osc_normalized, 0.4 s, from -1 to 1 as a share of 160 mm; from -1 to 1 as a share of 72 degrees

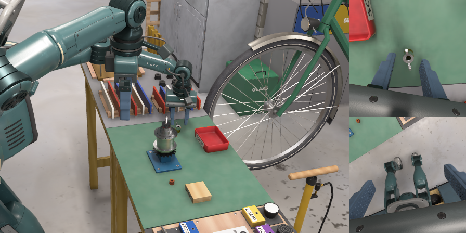R 402 -109 416, 0 0 -100, 0 -100 0, 110. L 582 402 47, 0 0 -100, -100 3 0, 39. Base. Camera 430 -971 904, 8 85 -52, 100 -6 7

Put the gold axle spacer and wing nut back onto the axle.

[0.000, 0.000, 0.000, 0.000, 0.000, 0.000, -1.00, -0.004, 0.001, -0.163, 0.000, 0.000, 0.000, 0.29, 0.000, 0.000, 0.000]
